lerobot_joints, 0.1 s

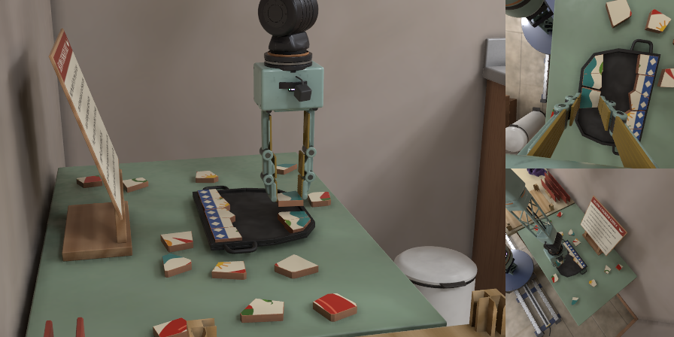R joints -4 32 130 -1 18 45, 603 38 65, 1 0 -100, 64 77 0, 47. Torso joints 83. Base. Camera -219 1145 539, 61 -74 -30, -77 -63 -1
{"j1.pos": -3.9, "j2.pos": 32.2, "j3.pos": 129.7, "j4.pos": -0.9, "j5.pos": 17.8, "j6.pos": 44.8, "grip.pos": 26, "t1.pos": 82.7, "forward.pos": 0.0, "left.pos": 0.0, "turn_left.pos": 0.0}

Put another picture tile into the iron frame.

{"j1.pos": -3.7, "j2.pos": 32.4, "j3.pos": 129.5, "j4.pos": -0.2, "j5.pos": 18.2, "j6.pos": 43.8, "grip.pos": 24, "t1.pos": 82.7, "forward.pos": 0.1, "left.pos": 0.0, "turn_left.pos": 0.0}
